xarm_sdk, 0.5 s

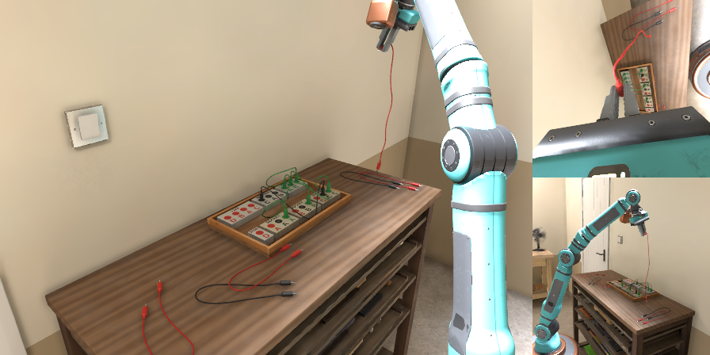R 679 -266 500, 39 7 -92, -90 -20 -39, 10. Base. Camera -187 695 632, 77 -48 -41, -54 -84 -1
arm.set_servo_cartesian([679.1, -265.5, 500.2, -156.9, -1.1, -77.7])
arm.set_gripper_position(80)
base.move(0.0, 0.0, 0.0)

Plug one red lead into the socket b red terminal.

arm.set_servo_cartesian([650.1, -234.2, 482.1, -160.1, 1.6, -76.1])
arm.set_gripper_position(0)
